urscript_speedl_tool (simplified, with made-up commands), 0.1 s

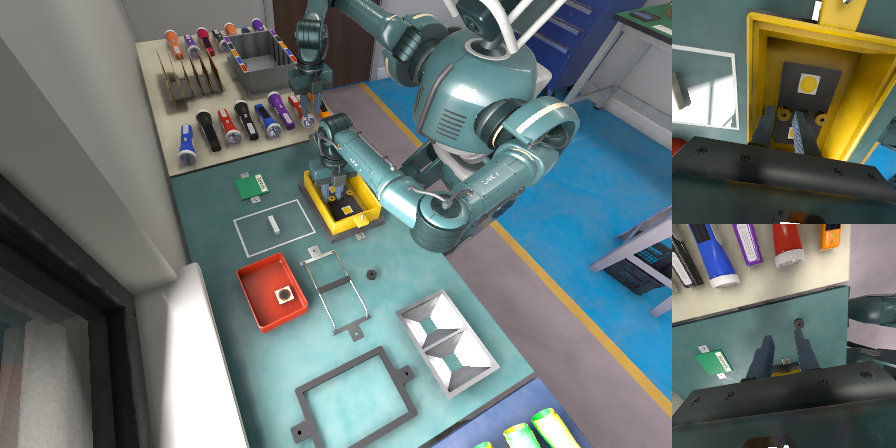R -44 556 824, 0 100 1, 90 0 44, 29. L 23 641 572, 0 100 -1, 93 0 36, 26. Base. Camera 690, 4 80 60, 100 -5 0

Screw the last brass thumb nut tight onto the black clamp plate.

right: speedl(in_tool([0.000, 0.000, 0.000, 0.00, 0.00, 0.00]), a=5)
right: rq_move(188)
left: speedl(in_tool([0.001, 0.010, 0.011, 0.00, 0.00, 0.00]), a=5)
left: rq_move(255)
set_base([0.000, 0.000, 0.00])
